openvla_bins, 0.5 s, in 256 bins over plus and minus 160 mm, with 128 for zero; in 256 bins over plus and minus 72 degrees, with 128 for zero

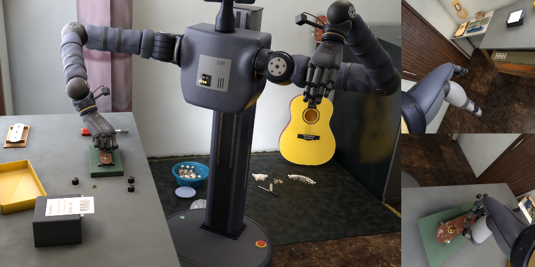R -310 62 1565, -7 91 40, 80 29 -53, 2, tips 17 34 107, 19 57 108, 7 45 63, -10 42 56, -22 41 51. L 301 -109 1280, -6 91 40, 45 -33 83, 96, tips 15 12 123, 21 -106 124, 4 -106 125, -13 -107 122, -28 -104 102. Camera 740, 6 -91 -40

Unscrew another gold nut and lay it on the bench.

130 128 129 135 35 87 0 128 128 128 128 128 128 128 128 128 128 128 128 128 128 128 128 128 128 128 128 128 255 128 128 128 128 128 128 128 128 128 128 128 128 128 128 128
